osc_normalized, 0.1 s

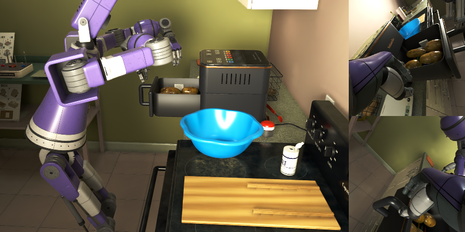R 296 252 178, 26 -5 -96, 22 98 1, 32, tips 15 24 124, 24 70 125, 6 70 125, -10 40 65. L 481 423 206, 10 -7 -99, -28 95 -9, 17, tips 15 -31 124, 24 -63 125, 7 -63 125, -10 -40 66. Base. Camera 208 -1348 693, 14 90 -41, 99 -15 0

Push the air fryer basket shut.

[-0.001, 0.003, -0.055, 0.000, 0.000, 0.000, 0.25, 0.000, 0.000, 0.000, 0.000, 0.000, 0.000, 0.000, 0.000, 0.000, 0.000, 0.000, 0.000, 0.000, 0.000, 0.000, 0.000, 0.000, 0.000, 0.65, 0.000, 0.000, 0.000, 0.000, 0.000, 0.000, 0.000, 0.000, 0.000, 0.000, 0.000, 0.000, 0.000, 0.000, 0.000]
